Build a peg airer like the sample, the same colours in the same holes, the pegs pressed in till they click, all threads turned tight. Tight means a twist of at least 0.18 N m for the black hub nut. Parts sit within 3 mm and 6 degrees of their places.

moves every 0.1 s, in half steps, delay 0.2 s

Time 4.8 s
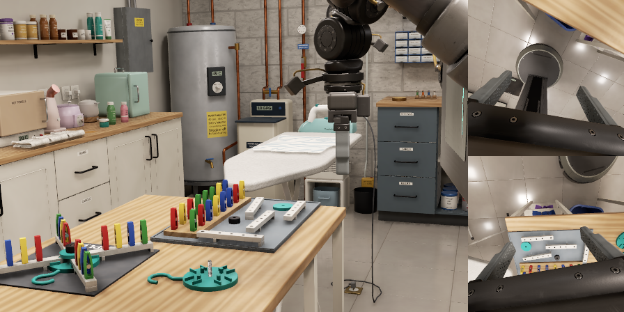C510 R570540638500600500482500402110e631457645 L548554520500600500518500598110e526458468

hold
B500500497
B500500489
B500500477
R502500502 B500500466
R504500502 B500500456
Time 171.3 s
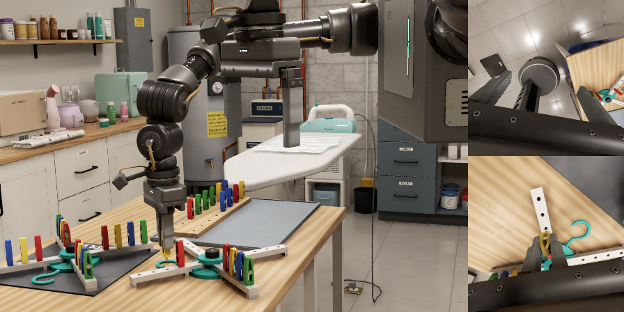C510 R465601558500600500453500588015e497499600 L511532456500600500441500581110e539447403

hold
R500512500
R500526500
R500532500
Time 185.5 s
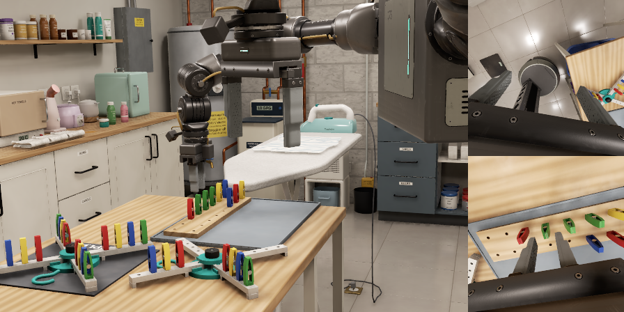C510 R475596664500600500536500593031e528497669 L511532456500600500441500581110e539447403

R500530500
R500532498
R500530498
R500530500
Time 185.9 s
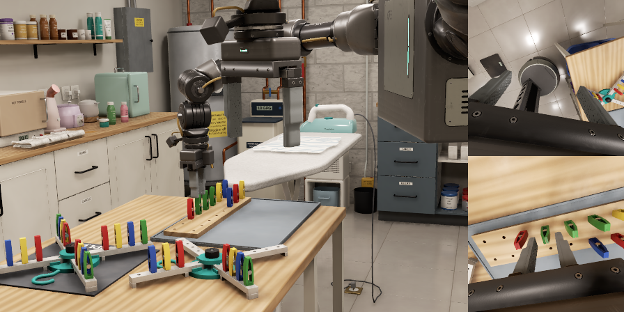C510 R475602664500600500537500593031e527500668 L511532456500600500441500581110e539447403

R498526500
R500520500
R500510500
hold
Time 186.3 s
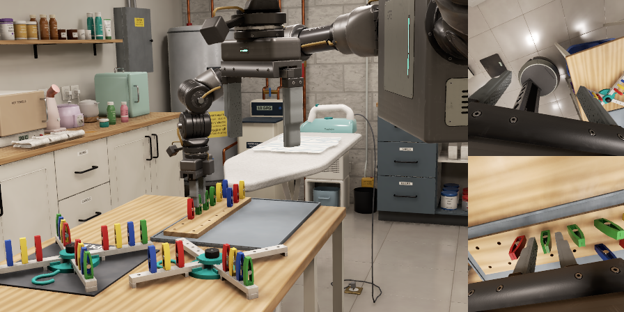C510 R474608664500600500537500593031e526504666 L511532456500600500441500581110e539447403

hold
R502500500500500500469
R500500500
hold
hold
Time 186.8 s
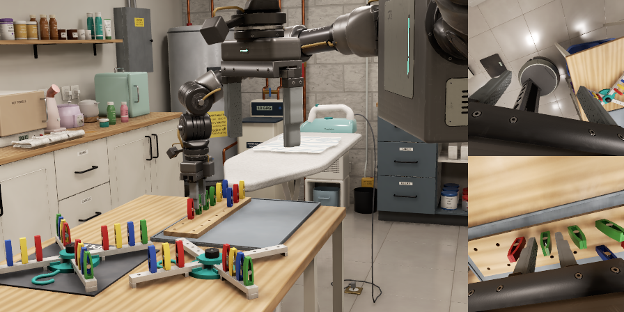C510 R474608664500600500537500593024e526504666 L511532456500600500441500581110e539447403

hold
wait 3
R502476500
R500450498
R499426490500496500500
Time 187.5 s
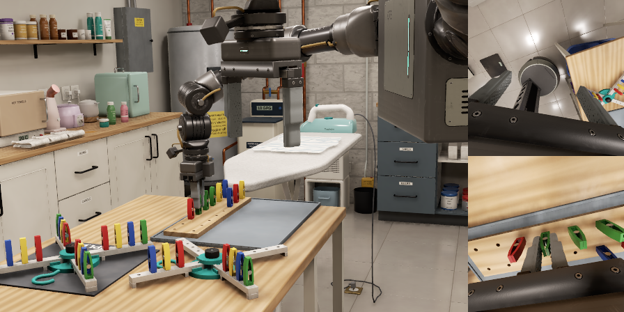C510 R474608664500600500537500593015e526504666 L511532456500600500441500581110e539447403

R498414476500492500500
R492418451500486500500
R485432429500482498500
R480454410500478498500e468466470
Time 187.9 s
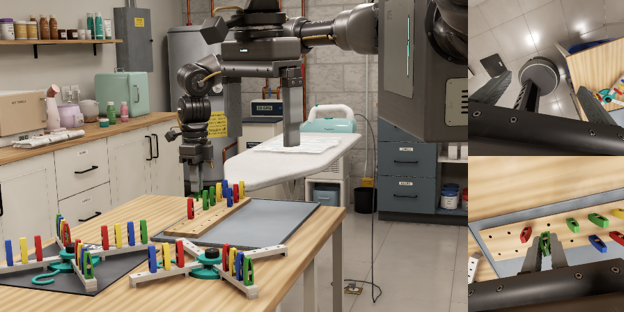C510 R474594662499600500534500594015e528496669 L511532456500600500441500581110e539447403

R477474400498478498500
R478490394498478500500
R480498392500478500500
R480498394500478500500
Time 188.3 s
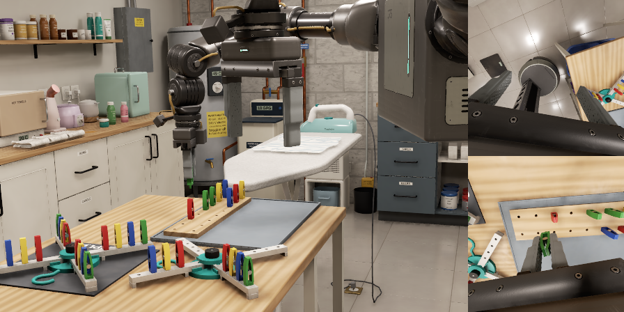C510 R470583641500600500518500598015e520489661 L511532456500600500441500581110e538447403

R478498392500478500500
R478500394500478500500
R478500394498478500500e457494427
R478502394498478500500e460494423
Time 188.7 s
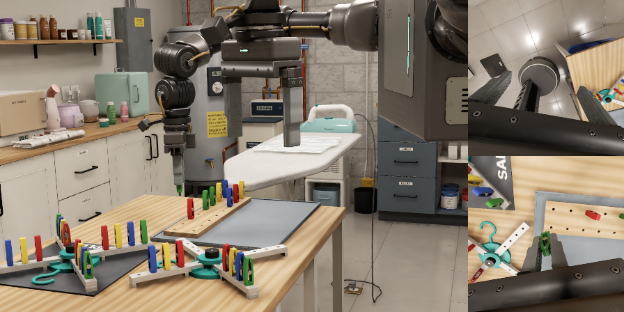C510 R465583618500600500501500600015e510489647 L511532456500600500441500581110e538447403

R478500394500480500500e462500421
R478502392500478502500
R480506394500478502500
R480510394500478500500
